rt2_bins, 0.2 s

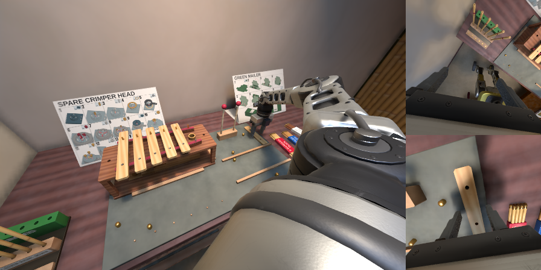R 293 -698 39, 0 0 -100, -39 -92 0, 56. L 371 291 454, 0 0 -100, 0 -100 0, 110. Base. Head -46 40. Camera 99 -61 523, 53 -55 -64, -72 -70 0

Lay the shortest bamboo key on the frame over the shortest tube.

0 128 128 121 128 128 128 126 128 128 128 128 128 128 0 128 128 128 128 128
